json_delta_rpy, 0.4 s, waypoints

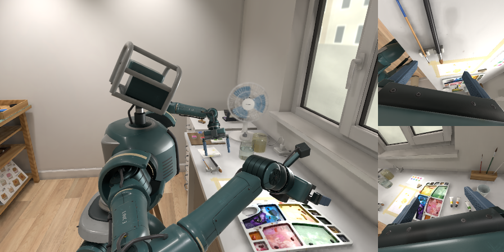R 505 -243 308, 70 50 -50, 58 -81 0, 110. L 341 386 99, 15 -54 -83, 96 -11 25, 110. Base. Camera 222 -799 675, -3 94 -34, 100 4 2

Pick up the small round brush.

{"right": {"position": {"x": 0.1, "y": -0.1, "z": 0.4}}, "left": {"position": {"x": -45.7, "y": 24.2, "z": -11.0}, "rotation": {"roll": -9.4, "pitch": 15.0, "yaw": 18.0}}, "base": {"forward": -0.1, "left": 0.0, "turn_left": 0.0}}
